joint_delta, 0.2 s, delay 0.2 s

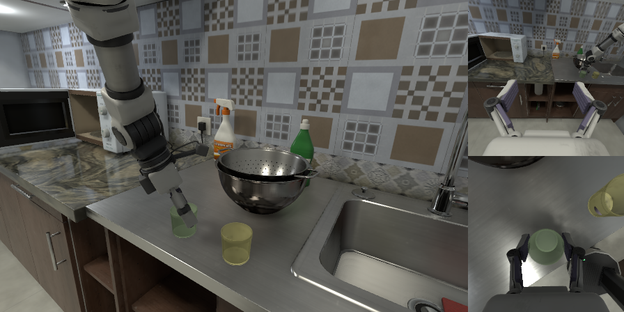R joints 112 12 79 -53 -33 -68, 639 -430 48, 9 -39 -91, -98 -22 0, 58. L joints 155 60 126 86 -35 12, 540 276 337, 67 -74 -7, -73 -68 4, 96. Torso joints 783. Camera 154 -430 327, 94 -20 -29, -20 -98 3

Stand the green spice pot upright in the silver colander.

R543506519509481473496 L502503501499502500500
